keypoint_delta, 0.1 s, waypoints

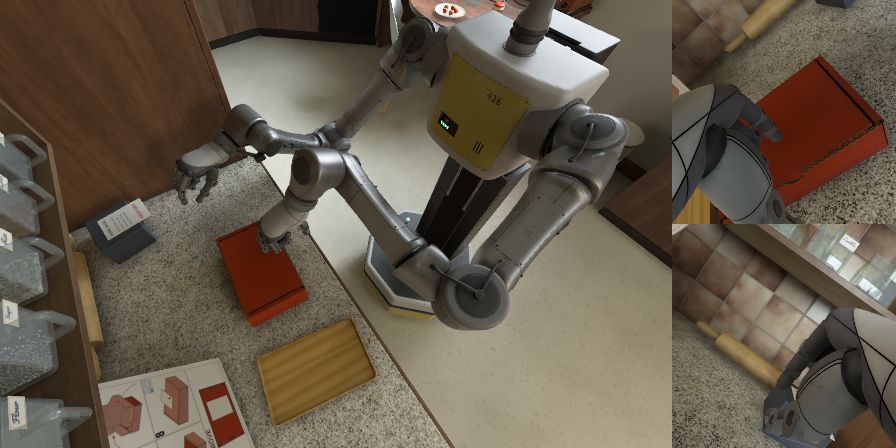R -361 612 448, -41 81 -42, -59 -59 -55, 11, tips 15 31 134, 16 70 135, 7 47 80, -11 44 71. L -122 633 346, 8 100 5, 87 -9 48, 61, tips 10 1 134, 16 -104 136, 6 -47 81, -11 -43 71. Base. Camera 1647, 0 85 52, 100 0 0

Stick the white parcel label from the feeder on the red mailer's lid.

R432561534438467506434449518t499498501i500501500m500500500r500500501 L507525504514494506506502502t500501500i500500500m501500500r501500499 B500500500
